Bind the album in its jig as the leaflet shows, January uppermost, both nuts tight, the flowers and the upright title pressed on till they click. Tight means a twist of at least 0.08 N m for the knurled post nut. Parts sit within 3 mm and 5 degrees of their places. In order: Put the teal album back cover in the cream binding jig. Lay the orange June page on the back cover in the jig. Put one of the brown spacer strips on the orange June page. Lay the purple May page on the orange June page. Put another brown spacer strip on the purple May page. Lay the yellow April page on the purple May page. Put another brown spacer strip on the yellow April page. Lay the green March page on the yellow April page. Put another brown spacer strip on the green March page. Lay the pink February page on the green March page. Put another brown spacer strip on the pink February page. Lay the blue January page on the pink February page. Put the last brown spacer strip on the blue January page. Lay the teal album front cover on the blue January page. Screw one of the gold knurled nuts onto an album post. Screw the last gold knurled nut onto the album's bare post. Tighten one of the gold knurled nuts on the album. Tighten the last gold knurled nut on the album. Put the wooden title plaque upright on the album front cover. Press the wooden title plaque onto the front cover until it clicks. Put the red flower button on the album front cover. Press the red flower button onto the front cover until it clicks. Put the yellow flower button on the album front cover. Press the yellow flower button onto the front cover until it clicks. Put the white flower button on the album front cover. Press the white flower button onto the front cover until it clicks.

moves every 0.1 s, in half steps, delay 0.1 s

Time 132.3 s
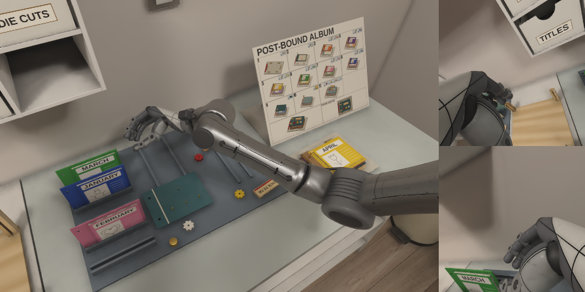C548 R446642384425553461448489585024t515530634i525571635m506571635r489571631e572634335 L404578282500600500581500441103t509510633i525388635m507387635r489387631e430553180

R496500500e492498500
R502500500500502500500e494498502
hold
R502498500
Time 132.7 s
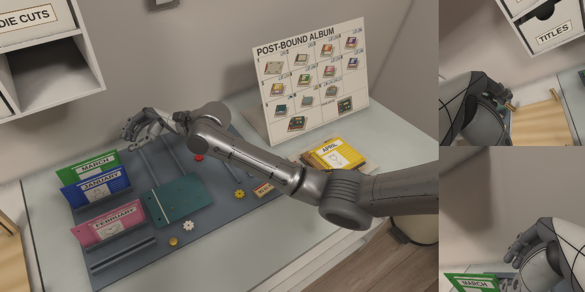C548 R445642383424553463451489586024t515530634i525571635m506571635r489571631e570633334 L404578282500600500581500441103t509510633i525388635m507387635r489387631e430553180

hold
hold
R504500500
R506500502
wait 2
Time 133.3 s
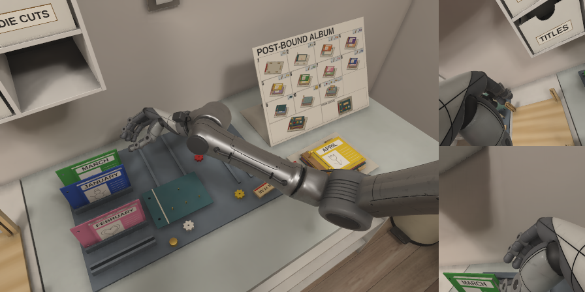C548 R445643384424553463451489586024t515530634i525571635m506571635r489571631e570634334 L404578282500600500581500441103t509510633i525388635m507387635r489387631e430553180

hold
R498500496
R494504494
R487510491
R483514489e486494501
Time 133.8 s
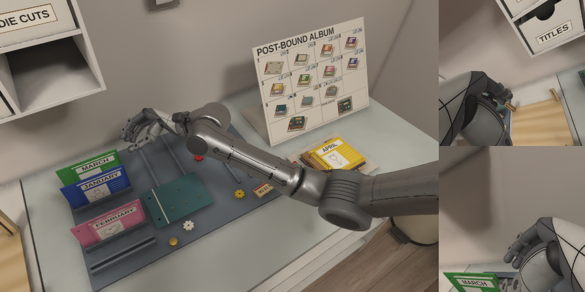C548 R444643383424553463451489586024t515530634i525571635m506571635r489571631e570634333 L404578282500600500581500441103t509510633i525388635m507387635r489387631e430553180

R479514485e486492507
R477516485e482494503
R475516485e474494493
R475514485e471494488
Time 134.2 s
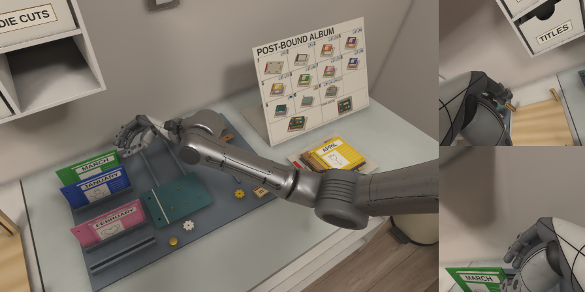C548 R439647380424553463451490586024t515530634i525571635m506571635r489571631e567633333 L404578282500600500581500441103t509510633i525388635m507387635r489387631e430553180

R477516483e471494488
R479514485e473494489
R483510489e477494491
R492506492e484496495
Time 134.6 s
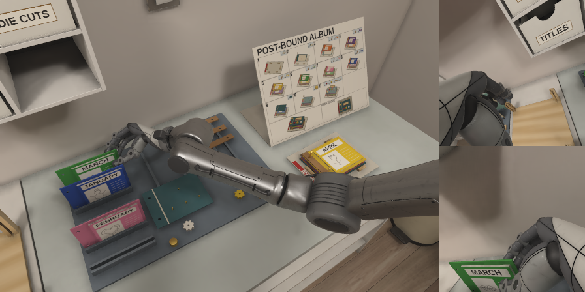C548 R434651377424553463450489586024t515530634i525571635m506571635r489571631e562632331 L404578282500600500581500441103t509510633i525388635m507387635r489387631e430553180

R498502496e490496499
Re494496500
hold
Rt500502500i500498500m500498500r500499500
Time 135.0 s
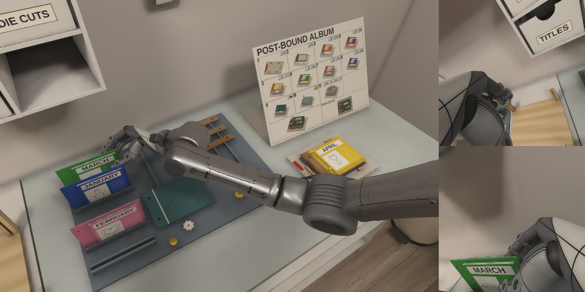C548 R432652376424553463451489586024t515530634i525571635m506571635r489571631e560632330 L404578282500600500581500441103t509510633i525388635m507387635r489387631e430553180

Rt501505500i500495500m500495500r500496500
Rt501505500m500495500
Rt501505500i500495500m500495500r500496500
Rt501504500i500495500m500495500r500496500
